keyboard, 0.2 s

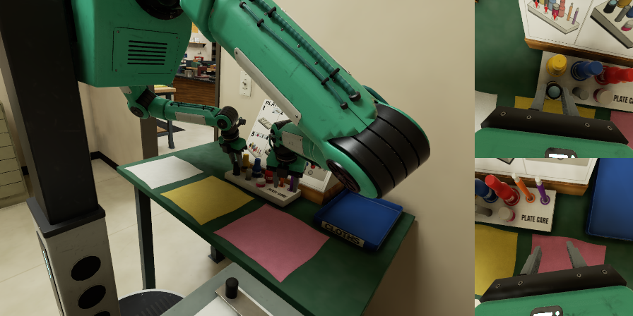R 180 390 739, 16 94 30, 90 -1 -43, 52. L 22 419 980, 23 94 25, 72 1 -69, 31. Base. Camera 507, 2 38 93, 100 -6 0

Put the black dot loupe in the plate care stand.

L> f5 w1 x5
